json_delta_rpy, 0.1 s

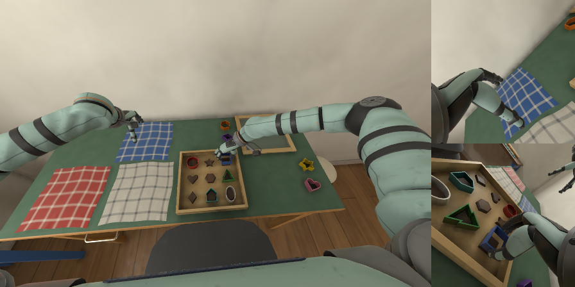R 438 -84 853, 0 1 -100, 1 100 1, 42, tips 13 10 105, 18 64 105, 3 65 106. L 501 252 998, 0 0 -100, -100 0 0, 81, tips 13 10 103, 18 -89 104, 3 -90 105. Base. Head -5 50. Camera 104 -6 1424, 59 -6 -81, -9 -100 1

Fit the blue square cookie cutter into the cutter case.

{"right": {"position": {"x": 0.1, "y": 0.2, "z": -2.6}, "grip": 0.34}}
